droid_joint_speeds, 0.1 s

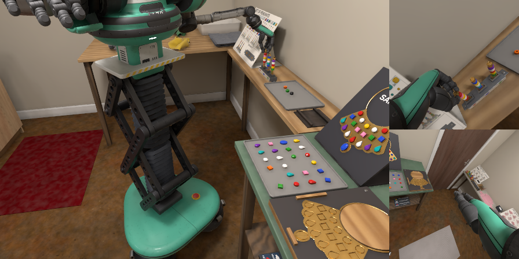R joints 66 111 -33 127 103 -76 25, 342 -378 1263, 0 0 -100, 100 0 0, 30, tips 55 104 74, 27 143 97, 5 153 102, -18 145 97, -40 123 85. L joints -48 24 75 93 65 -59 -18, 59 724 920, 0 0 -100, -72 -69 0, 6, tips 15 -36 124, 22 -60 126, 4 -54 125, -13 -52 122, -27 -54 109. Torso joints 352. Base. Camera 799 -507 1334, -62 57 -55, 70 72 -4

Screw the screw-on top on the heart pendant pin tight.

[0.00, 0.00, 0.00, 0.00, 0.00, 0.00, 0.00, 0.69, 0.000, 0.000, 0.000, 0.000, 0.000, 0.000, 0.000, 0.000, 0.000, 0.000, 0.000, 0.000, 0.000, 0.000, 0.000, 0.00, 0.36, 0.08, -0.67, 0.98, -0.48, -1.79, 1.00, 0.004, -0.013, -0.004, -0.006, 0.012, -0.007, 0.000, 0.000, 0.000, 0.000, 0.000, 0.000, 0.000, 0.000, 0.000, 0.000, 0.000, 0.000, 0.00]
